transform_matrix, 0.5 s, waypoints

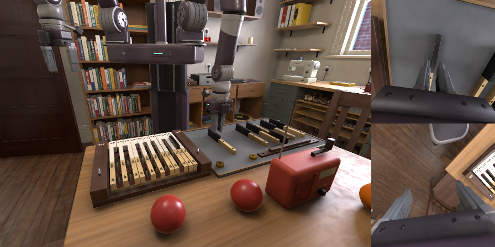R 347 -219 296, 0 0 -100, 0 100 0, 94. L 196 339 63, 0 -1 -100, -62 78 -1, 17. Base. Camera 861 391 341, -90 -25 -36, -27 96 1
right matrix: -1.000 0.000 -0.002 0.347 0.000 1.000 -0.002 -0.219 0.002 -0.002 -1.000 0.296; gripper: 0.094
left matrix: -0.781 -0.624 0.001 0.196 -0.624 0.781 -0.010 0.339 0.006 -0.009 -1.000 0.063; gripper: 0.017
base: 0.000 0.000 0.000

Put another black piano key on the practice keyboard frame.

right matrix: -1.000 0.000 -0.001 0.347 0.000 1.000 -0.001 -0.219 0.001 -0.001 -1.000 0.296
left matrix: -0.781 -0.625 -0.001 0.195 -0.624 0.781 -0.005 0.340 0.004 -0.004 -1.000 0.042
